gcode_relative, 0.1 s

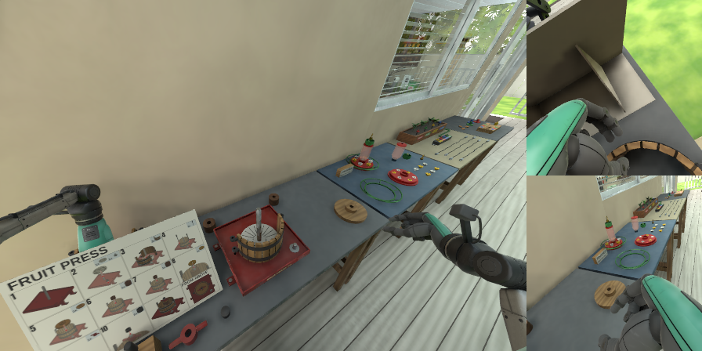R 397 -394 269, 59 48 -65, 64 -77 1, 19, tips 15 23 124, 15 71 126, 7 44 74, -10 40 66, -21 39 60. L 445 511 133, 20 31 -93, 84 44 33, 28, tips 15 -25 124, 23 -68 125, 6 -68 125, -10 -40 66, -22 -39 59. Base. Camera 93 -6 676, 81 -5 -58, -6 -100 0

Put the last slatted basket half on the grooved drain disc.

T1 G91 G1 X0.0 Y0.0 Z0.0 A0.0 B0.0 C0.0 S18.9
T2 G91 G1 X1.0 Y-0.5 Z-8.8 A0.0 B0.0 C0.0 S19.0
T2 M100 (thumb) -0.1 -2.6 0.0
T2 M100 (index) 0.0 2.5 0.0
T2 M100 (middle) 0.0 2.5 0.0
